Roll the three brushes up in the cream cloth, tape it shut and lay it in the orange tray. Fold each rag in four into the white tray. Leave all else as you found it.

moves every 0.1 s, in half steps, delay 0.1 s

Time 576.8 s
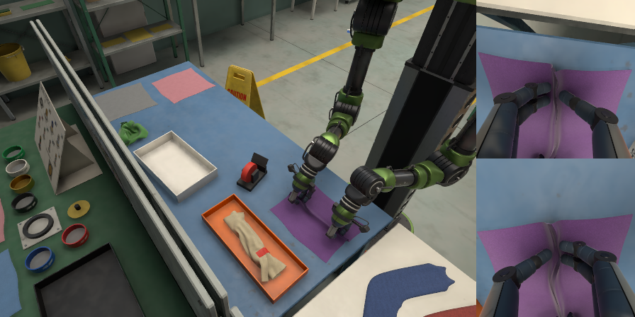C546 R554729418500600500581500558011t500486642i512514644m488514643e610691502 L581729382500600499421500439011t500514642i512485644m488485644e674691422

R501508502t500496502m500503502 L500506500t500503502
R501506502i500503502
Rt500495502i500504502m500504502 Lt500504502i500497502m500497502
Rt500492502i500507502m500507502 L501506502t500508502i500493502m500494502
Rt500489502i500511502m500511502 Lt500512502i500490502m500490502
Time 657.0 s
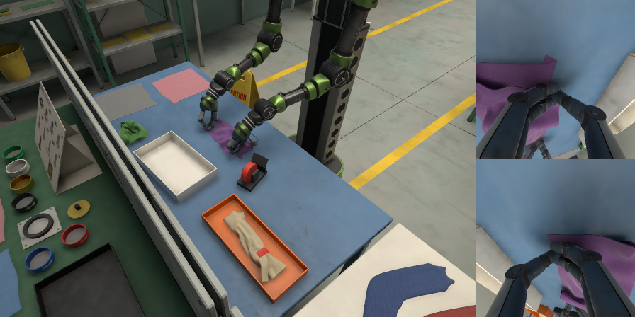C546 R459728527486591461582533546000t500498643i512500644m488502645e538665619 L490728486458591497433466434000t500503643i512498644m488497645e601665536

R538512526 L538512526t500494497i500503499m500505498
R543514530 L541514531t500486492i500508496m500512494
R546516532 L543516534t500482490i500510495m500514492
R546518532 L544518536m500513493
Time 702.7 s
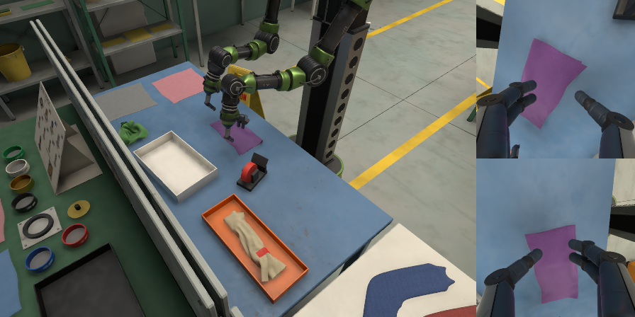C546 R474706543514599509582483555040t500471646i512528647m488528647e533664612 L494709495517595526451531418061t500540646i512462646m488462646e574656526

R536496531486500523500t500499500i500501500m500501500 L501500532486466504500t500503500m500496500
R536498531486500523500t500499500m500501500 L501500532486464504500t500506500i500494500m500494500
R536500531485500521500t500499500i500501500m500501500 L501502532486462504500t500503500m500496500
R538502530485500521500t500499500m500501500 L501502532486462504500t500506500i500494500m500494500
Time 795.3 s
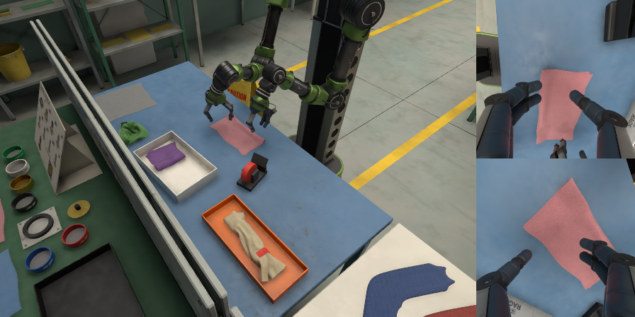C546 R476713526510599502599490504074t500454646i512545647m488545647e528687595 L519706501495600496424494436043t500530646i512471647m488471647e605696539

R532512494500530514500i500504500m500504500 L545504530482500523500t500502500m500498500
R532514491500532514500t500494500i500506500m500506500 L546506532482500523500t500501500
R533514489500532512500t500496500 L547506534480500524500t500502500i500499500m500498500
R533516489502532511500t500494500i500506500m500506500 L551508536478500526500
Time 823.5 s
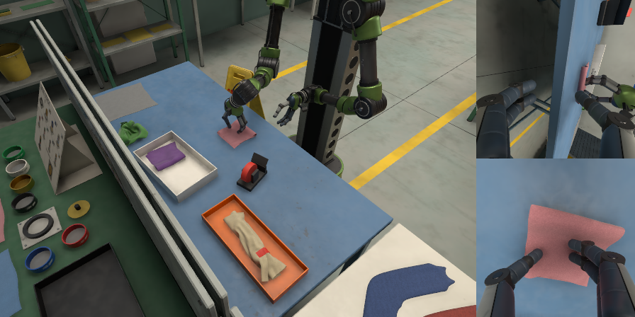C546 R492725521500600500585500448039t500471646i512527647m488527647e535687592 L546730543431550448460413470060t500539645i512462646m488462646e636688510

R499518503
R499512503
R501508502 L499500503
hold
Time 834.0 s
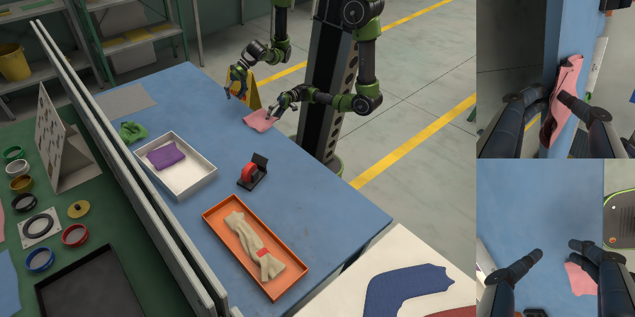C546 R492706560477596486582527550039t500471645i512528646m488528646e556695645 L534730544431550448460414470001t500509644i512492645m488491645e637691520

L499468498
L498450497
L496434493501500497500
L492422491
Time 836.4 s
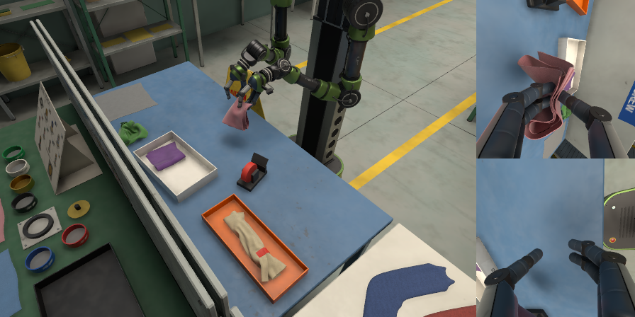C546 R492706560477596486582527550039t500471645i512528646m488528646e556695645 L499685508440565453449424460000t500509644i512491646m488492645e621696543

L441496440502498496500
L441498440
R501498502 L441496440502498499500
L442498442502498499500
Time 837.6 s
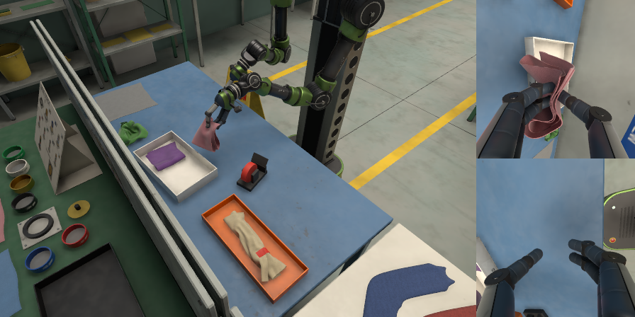C546 R491706560477596486582527550039t500471645i512528646m488528646e556695645 L468685477445569453447428455000t500509644i512491646m488492645e585691534

L442504442502498499500
L442508442502496499500
L444510441
L443514444502498499500
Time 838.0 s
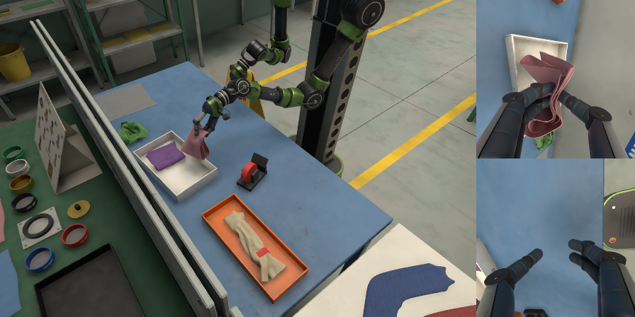C546 R491706560477596486582527550039t500471645i512528646m488528646e556695645 L459686468446571454446429454000t500509644i512491646m488492645e574686528

L445516443503498498500
L443518444503498498500
L448516448502496499500i500511495
L454514453
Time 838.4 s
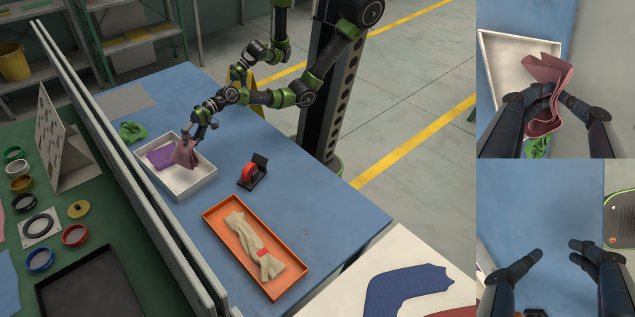C546 R491706560477596486582527550039t500471645i512528646m488528646e556695645 L448689456448572454446431452000t500509644i512491646m488492645e564679522

L467510466500498500500
L479506478
L491502489
L498500497500500500500
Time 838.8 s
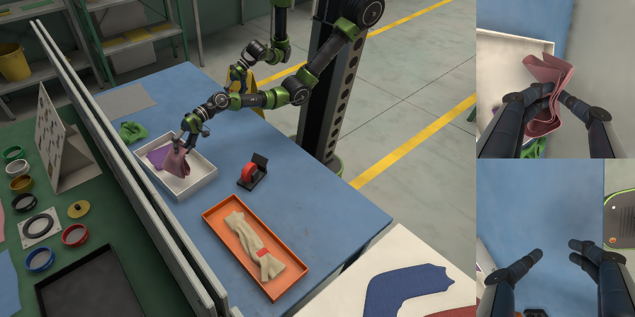C546 R491706560477596486582527550039t500471645i512528646m488528646e556695645 L441691450449573453447431451000t500509644i512491646m488492645e558673518

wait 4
L503496501
hold
hold
hold
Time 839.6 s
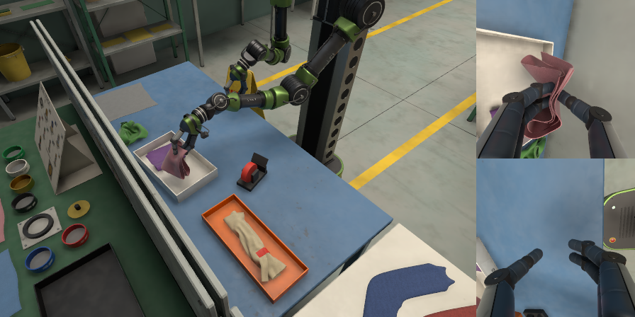C546 R491706560477596486582527550039t500471645i512528646m488528646e556695645 L440692449450573454446431451000t500509644i512491646m488492645e557672518

L501500497
L497502495498500501500
L491506489496498505500
L485512484493498507500
L480518480492496510500
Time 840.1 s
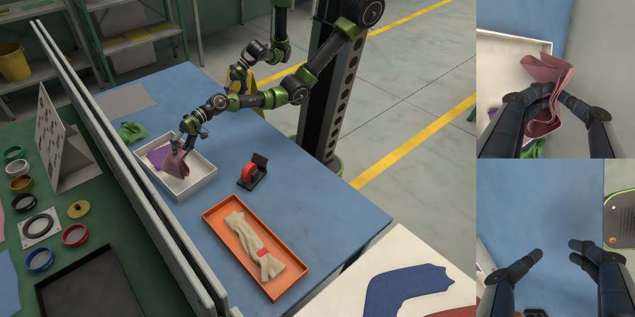C546 R491706560477596486582527550039t500471645i512528646m488528646e556695645 L440692448449572453447431451000t500509644i512491646m488492645e556672517

L478522476492498510500
L479526478492498510500
L482530483493498507500
L488534489
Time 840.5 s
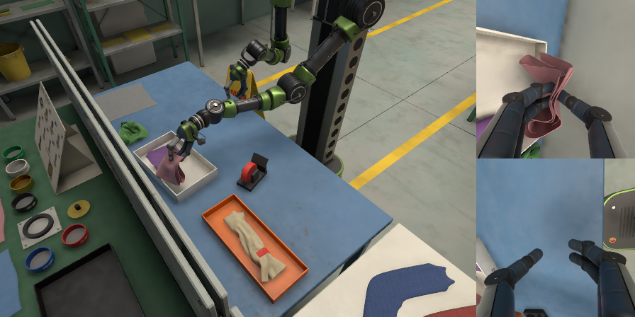C546 R491706560477596486582527550039t500471645i512528646m488528646e556695645 L436696444446567449452426454000t500509644i512491646m488492645e553668516

L494536494
L503536501
L510536508503500498500
L516532514504500495500
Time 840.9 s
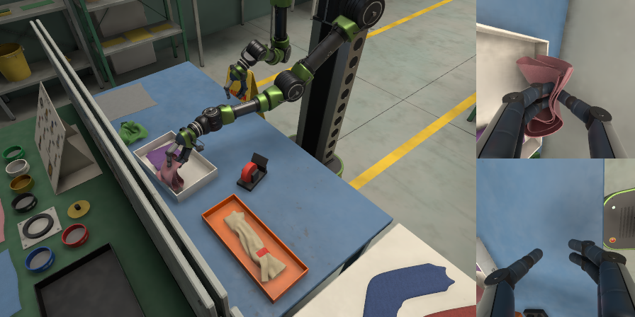C546 R491706560477596486582527550039t500471645i512528646m488528646e556695645 L434702442446565447453424455000t500509644i512491646m488492645e551665514

L522530519507500493500
L528528522509500492500
L530526526510500489500
L532522527511500488500
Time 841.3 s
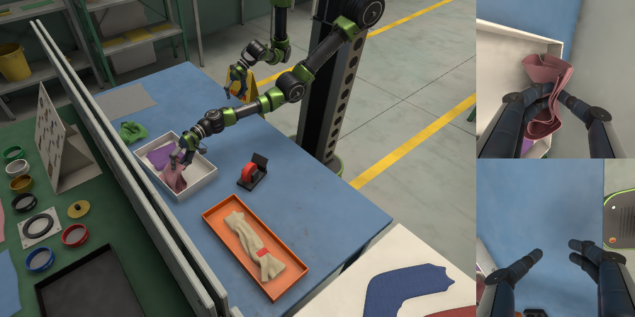C546 R491706560477596486582527550039t500471645i512528646m488528646e556695645 L437708445448569449451427452000t500509644i512491646m488492645e553668516

L533522529513500487500
L533522529513500487500
L533520529513500487500
L531522530513502487500
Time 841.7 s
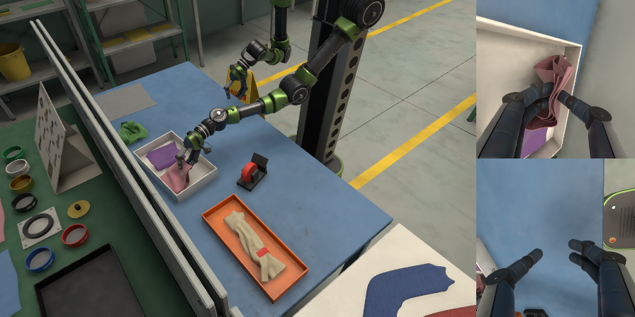C546 R491706560477596486582527550039t500471645i512528646m488528646e556695645 L442713450453576454446435447000t500509644i512491646m488492645e557672518

L530520528512502485500
L528520525512500485500
L524518520511500488500
L519514514509500492500
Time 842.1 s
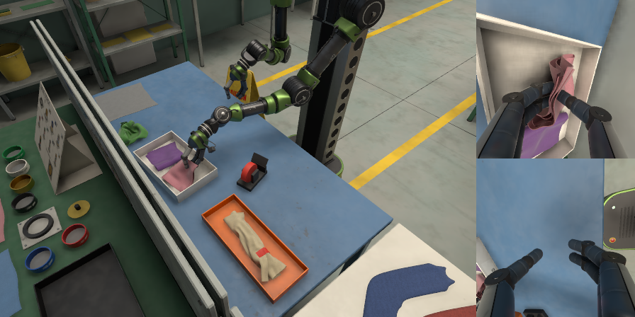C546 R491706560477596486582527550039t500471645i512528646m488528646e556695645 L447717455459582461440443443000t500509644i512491646m488492645e560675520

L514510510506500494500
hold
hold
L503498501502500499500
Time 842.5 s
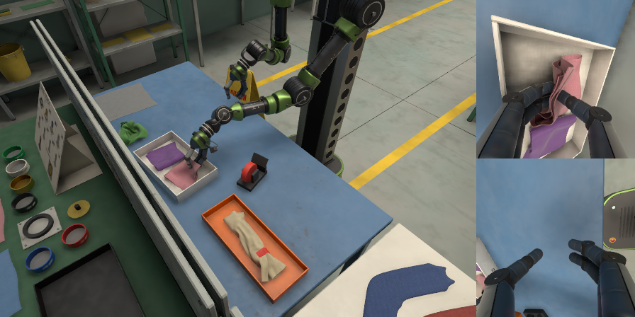C546 R491706560477596486582527550039t500471645i512528646m488528646e556695645 L449719457463586464438448441000t500509644i512491646m488492645e561676520

hold
hold
hold
L500498500
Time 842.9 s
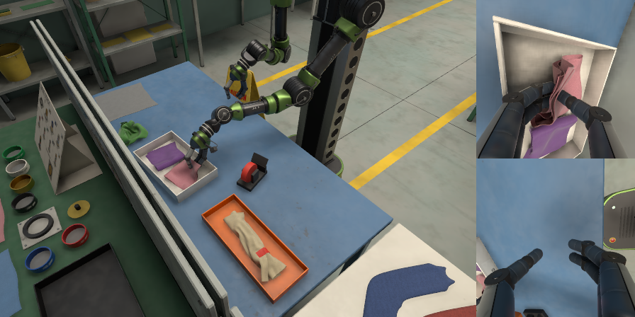C546 R491706560477596486582527550039t500471645i512528646m488528646e556695645 L449719457464586465438449440000t500509644i512491646m488492645e561676520

L499500498500502500500
L496502498500504500500
L494504494500508500500
L491504494500510500500
L489504490500510500500
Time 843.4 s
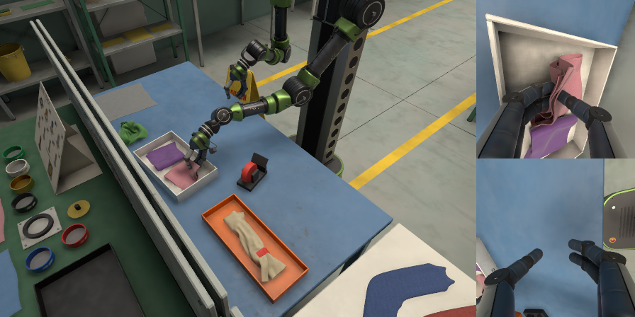C546 R491706560477596486582527550039t500471645i512528646m488528646e556695645 L449720456463586465437449442000t500509644i512491646m488492645e560675519

L490506492501510502500
L492506491501510502500
L496506493
L497502495500506500500
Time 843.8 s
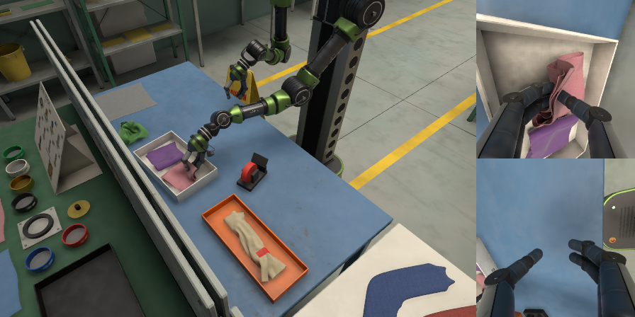C546 R491706560477596486582527550039t500471645i512528646m488528646e556695645 L447721455461586468433449445000t500509644i512491646m488492645e559674518

hold
hold
hold
hold
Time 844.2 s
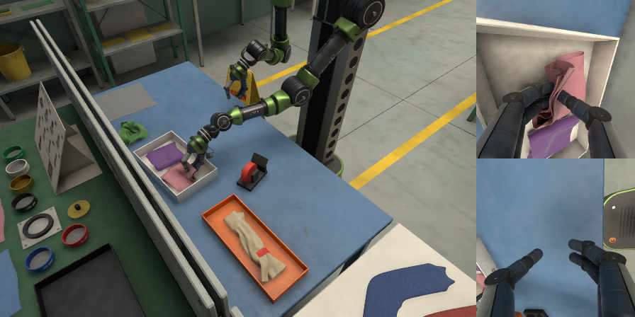C546 R491706560477596486582527550039t500471645i512528646m488528646e556695645 L446722454460586469432449447000t500509644i512491646m488492645e559673517

L501496502t500489495i500510496m500508497
L501494502t500496498i500503498m500502499
L501492502t500506501i500495500m500494501
L503490501t500508502i500494501m500493502
L504490502t500514502i500488501m500487501
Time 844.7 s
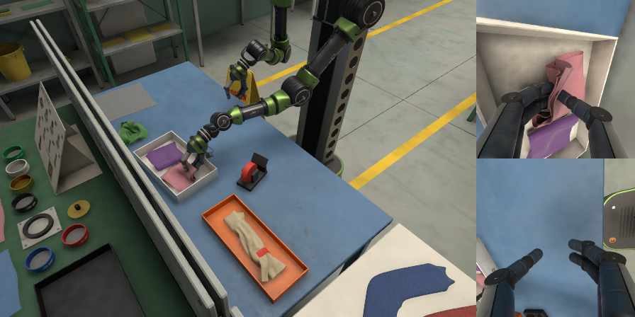C546 R491706560477596486582527550039t500471645i512528646m488528646e556695645 L446721454460586469432449447004t500511644i512489646m488490645e558673517

L504488502t500508502i500494501m500493501
L505488504t500508500i500492500m500492500
L507486503t500503500i500496500m500496500
L510486508t500506500i500494500m500494500
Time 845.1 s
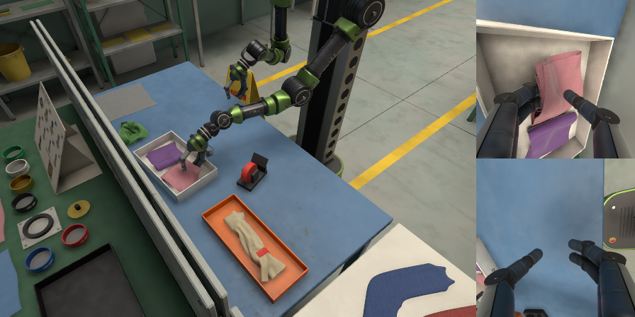C546 R491706560477596486582527550039t500471645i512528646m488528646e556695645 L446719454460586469432449447025t500522646i512480647m488480647e559674517

L514484510t500503500m500496500
L517482515t500504500i500496500m500496500
L522474519
L527468523
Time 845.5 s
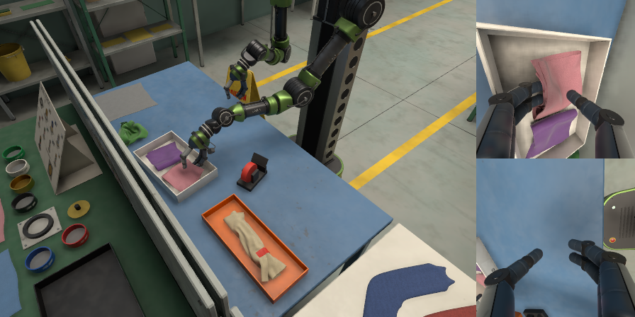C546 R491706560477596486582527550039t500471645i512528646m488528646e556695645 L448717456460586469432449447033t500526646i512475647m488475647e561676518

L533462526
L534456528
L534450528
L530450526
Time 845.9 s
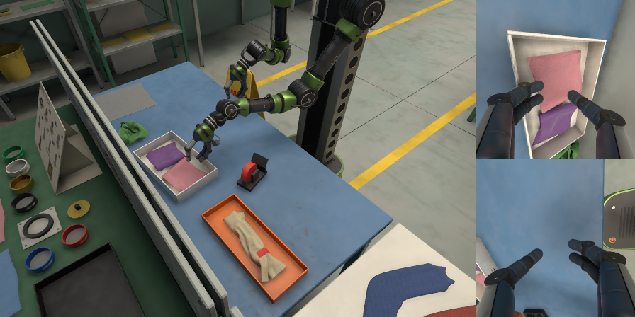C546 R491706560477596486582527550039t500471645i512528646m488528646e556695645 L453710461460586469432449447036t500527646i512474647m488474647e566680521

L526452522
L519468514
L510482508
hold
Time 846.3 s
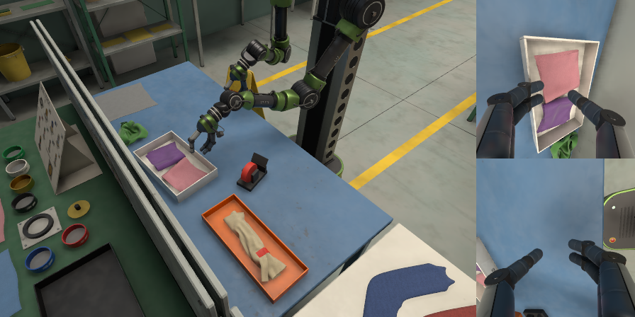C546 R491706560477596486582527550039t500471645i512528646m488528646e556695645 L457703464460586469432449447036t500527646i512474647m488474647e569683523

hold
hold
R495498503500504500500 L508498505
R485498507500506500500t500501500 L516496511
R466496514499512498500t500501500 L533496522500498500500
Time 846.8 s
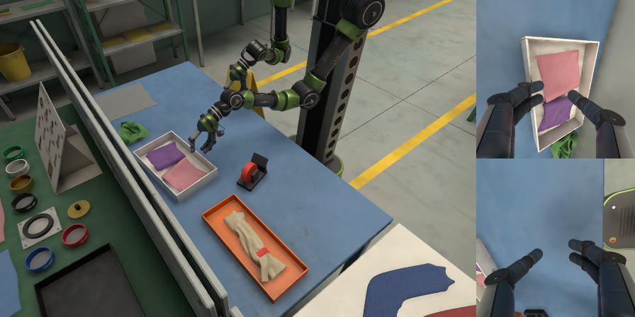C546 R491706560476596486583527549039t500471645i512528646m488528646e556695645 L458703464460586469432449447036t500527646i512474647m488474647e570683524

R449494520499518498500 L548494531t500501500i500499500m500499500
R432492527500524500500t500504499i500497500m500497500 L563494540
R419490530502528499500t500501500i500501500m500500501 L575492547502498499500t500502500i500498500m500498500
R413490531502530499500t500504499i500497499m500497499 L580492551502496499500
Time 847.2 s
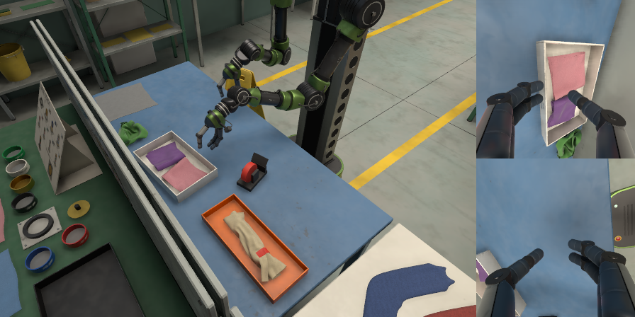C546 R482705563476596488588527540036t500474645i512527646m488527646e555696641 L466702470460586469432449446038t500528646i512473647m488473647e576687527

R412490532502530499500t500499500i500501500m500499500 L581492553
R413492534502530499500i500499501 L581494553
R413492534502528499500t500499501i500499501m500499501 L581496553499498498500t500501500i500499500m500499500
R411492535502526499500t500504500i500498500m500498500 L581498553
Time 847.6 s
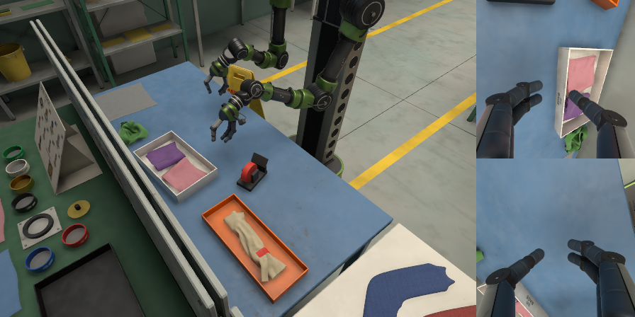C546 R468704568476597492593525526035t500474645i512527646m488526646e550696632 L478701478461586469433450445040t500529646i512472647m488472647e588692533

R411494535502524499500t500501501i500498500 L580500551498498501500t500502500i500498500m500498500
R411496535500522500500t500505499i500495499m500495499 L580504551
R414498536500522500500t500500501i500499500m500499500 L579508550498500504500t500502500i500498500m500498500
R414500536500520500500t500499500i500499500 L580510551496500505500
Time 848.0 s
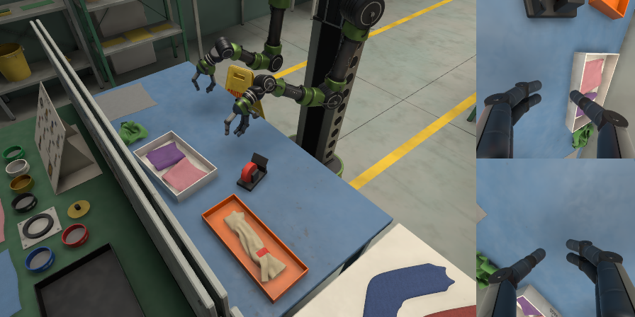C546 R451704574477597497597524510029t500477645i512523646m488523646e541696625 L493702488461586467434449445044t500531646i512470647m488470647e601695538

R412500537502518499500t500499500m500501500 L580512549496500505500i500498500m500498500
R412502537502516499500 L580514549496500505500t500501500
R412502537500514500500t500501500 L580516549496500505500t500502500i500498500m500498500
R412502537500514500500t500504499i500497499m500497499 L579516550496500505500
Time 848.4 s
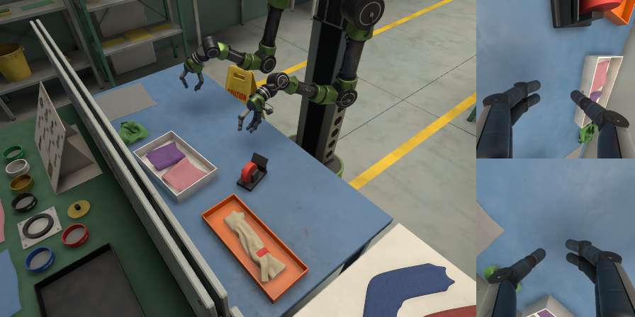C546 R437704580477597499597523501030t500476645i512523646m488523646e532694620 L504703495458584465435446446046t500532646i512469647m488469647e618696543

R413502538500514500500t500501500i500498500m500498500 L579516550494502506500t500502500i500498500
R413502538500514500500t500505498i500496499m500496499 L579516550494502506500i500499500m500499500
R412504537500514500500t500500501i500499501m500499501 L580518551494502506500t500502500i500498500m500498500
R414504536500514500500t500504500i500498500m500498500 L580520551495500508500
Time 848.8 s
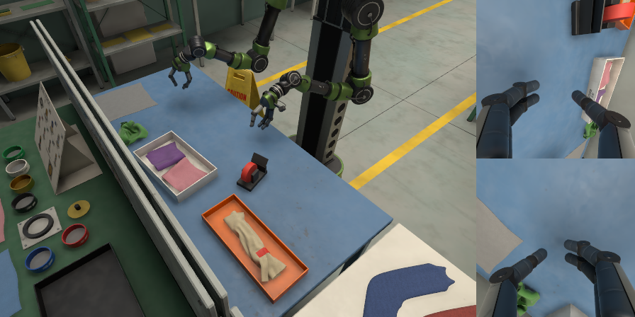C546 R420705587478598501597522492024t500479644i512521646m488521646e521691618 L519707505455581463437441449050t500534646i512467647m488468647e636694546

R413504534500514500500t500499501i500500501m500500501 L579522550494500509500t500502500i500498500m500498500
R413506534500512500500 L577526551491502513500
R413508534500512500500t500499500 L577528551488502515500t500502500i500498500m500498500
R413510534500510500500i500499500m500499500 L575532552487504517500m500498500
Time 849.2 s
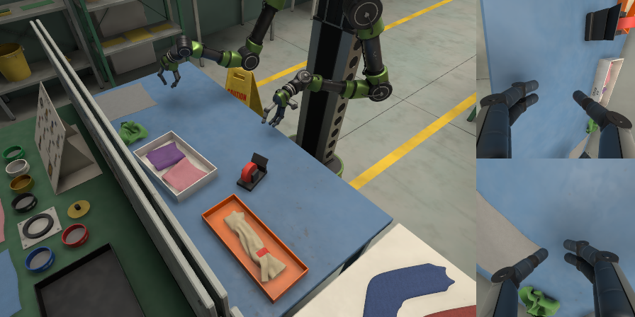C546 R406706592479598503597521485023t500480645i512520647m488520647e510687616 L531710512451578460440437451053t500536646i512466647m488466647e654688542

R412512532501508502500 L573536551486504519500t500502500i500497500m500497500
R413514531501508502500t500504499i500496499m500496499 L569540549484504520500i500498500
R413516531501508502500t500501500i500498500m500498500 L566542548483502522500t500502500i500498500m500498500
R415520530499508503500t500504499i500496499m500496499 L558548544483502522500
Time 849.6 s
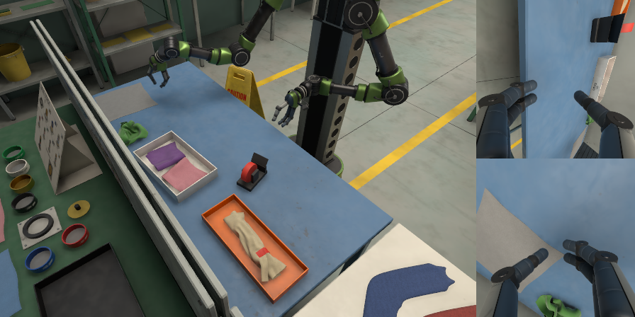C546 R391708597480598504596520480022t500480645i512519647m488519647e498681616 L543716521443569455446427458057t500537646i512464647m488464647e665680523

R418524528499506503500t500499501i500499500m500501500 L552554538485502521500m500499500
R427528527498506501500i500501500m500501500 L541558531486500519500i500499500
R438528522 L530556526488500515500
R455522519500504500500i500501500 L522546519492500510500
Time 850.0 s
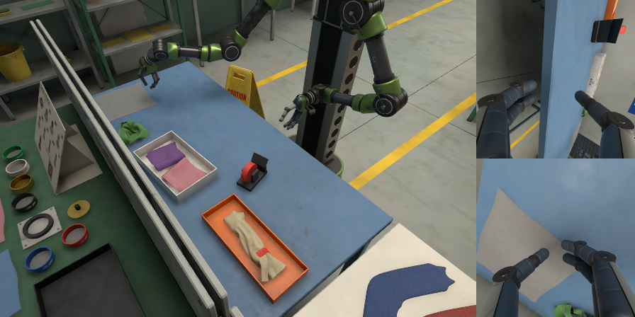C546 R375713602480598505595520476019t500481645i512517646m488518646e487672616 L552725528433555450457416467059t500539645i512463647m488463647e652679502

R471516511 L513532513494500506500
R486506504 L509518506
R497502502
R500498500499500503500 L503502501500498500500
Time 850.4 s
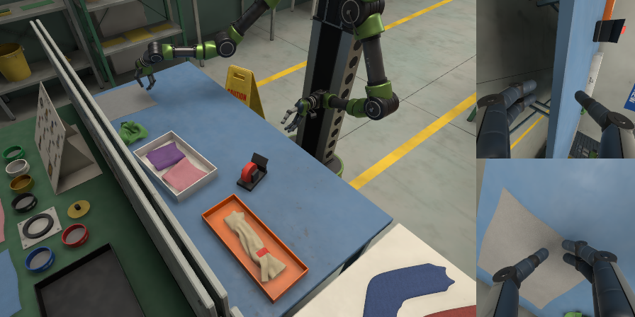C546 R370716604481598505595520474020t500481646i512518646m488518646e482667616 L554731530431550448460413470059t500539645i512462647m488463647e642681499

hold
hold
hold
L503500501
hold
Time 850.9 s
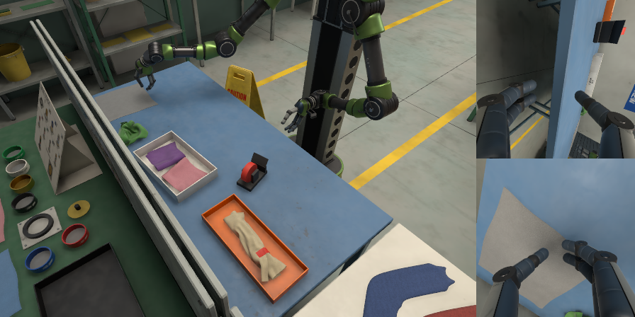C546 R369716604480598505594521474020t500481646i512518646m488518646e482667616 L554731530431550448460413470059t500539645i512462647m488463647e642681500

R498498501
R497500502
R489504502
R485510502
R481512503
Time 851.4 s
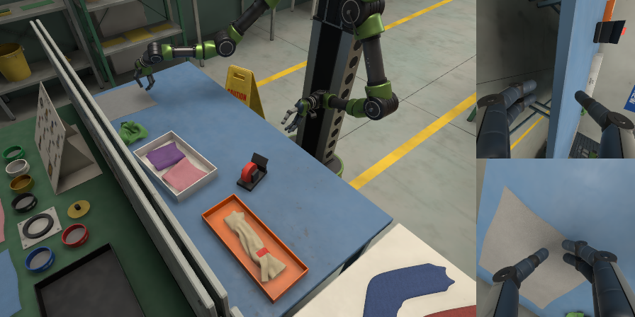C546 R368717604480598505594521474020t500481646i512518646m488518646e481666616 L554731530431550448460413470059t500539645i512462647m488463647e642681499

R478514502
R478516502
R478520502
R482522502
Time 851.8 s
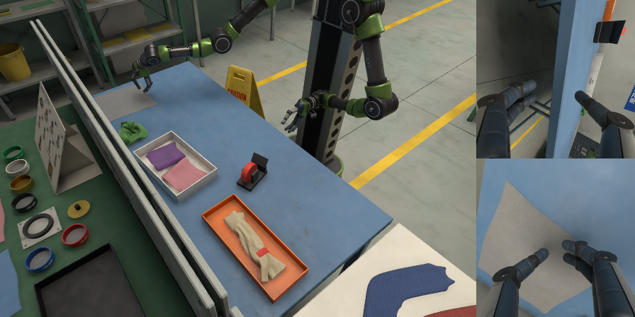C546 R364720604480598505594521474020t500481646i512518646m488518646e477662615 L554731530431550448460413470059t500539645i512462647m488463647e642681499

R487522501502500499500
R491522501
R496520500
R498514501
